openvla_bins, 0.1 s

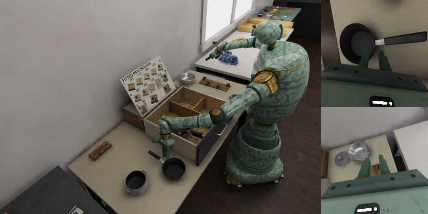R 429 -438 1785, -49 26 83, 65 -52 55, 26. L 34 295 1182, 5 96 26, -53 -20 83, 26. Base. Camera 1768, -8 -77 -63

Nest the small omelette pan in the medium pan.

128 128 128 128 128 128 59 129 134 130 128 128 128 60 128 128 128
